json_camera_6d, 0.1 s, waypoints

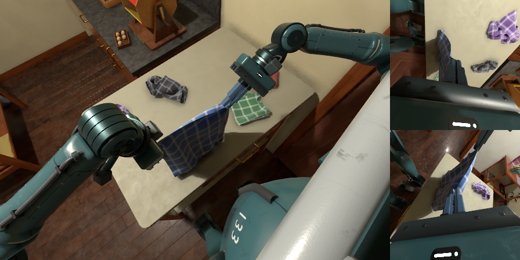R 90 -75 508, -62 69 37, -78 -50 -39, 2. L -103 43 463, 10 20 97, -63 -74 22, 2. Base. Camera 1505, -9 -43 -90
{"right": {"position": [0.090, -0.075, 0.508], "rotation": [0.082, 0.531, -0.843, -0.777, -0.497, -0.388], "gripper": 0.002}, "left": {"position": [-0.103, 0.043, 0.463], "rotation": [-0.768, 0.638, -0.058, -0.633, -0.743, 0.219], "gripper": 0.002}, "base": [0.000, 0.000, 0.000]}

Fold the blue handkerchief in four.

{"right": {"position": [0.079, -0.086, 0.527], "rotation": [0.062, 0.511, -0.857, -0.761, -0.531, -0.372], "gripper": 0.003}, "left": {"position": [-0.114, 0.032, 0.482], "rotation": [-0.767, 0.639, -0.053, -0.635, -0.744, 0.211], "gripper": 0.002}, "base": [0.000, 0.001, 0.000]}
